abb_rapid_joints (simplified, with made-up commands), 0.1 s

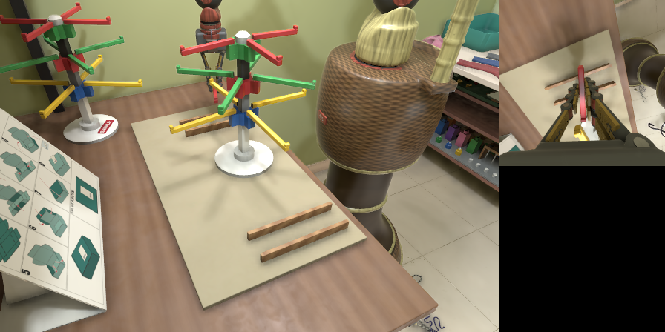R joints 17 20 30 100 1 30 -100, 532 -152 139, 0 0 -100, -99 12 0, 11. Torso joints 261. Base. Camera 685 897 634, -20 -76 -62, -97 25 0
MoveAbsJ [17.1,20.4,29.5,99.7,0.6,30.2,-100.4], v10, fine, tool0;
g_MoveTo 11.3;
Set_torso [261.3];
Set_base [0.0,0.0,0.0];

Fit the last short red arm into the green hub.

MoveAbsJ [16.9,19.5,27.5,98.3,0.5,34.4,-80.3], v200, fine, tool0;
g_MoveTo 0.5;
